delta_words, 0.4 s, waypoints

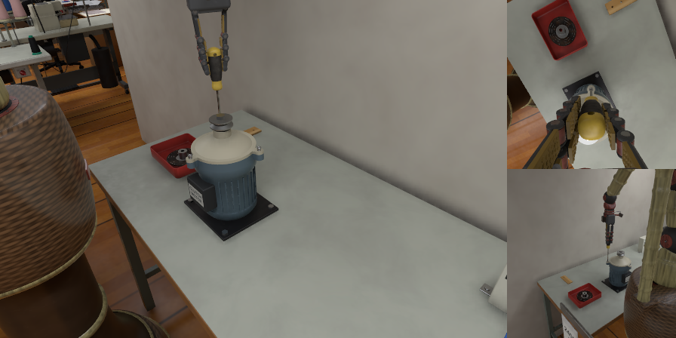R -106 256 854, -1 100 0, 97 1 26, 31. Base. Camera 623, -3 55 83, 100 5 0

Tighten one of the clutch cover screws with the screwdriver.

R right 3 down 3 near 3 cw 55 close 31 B500500500
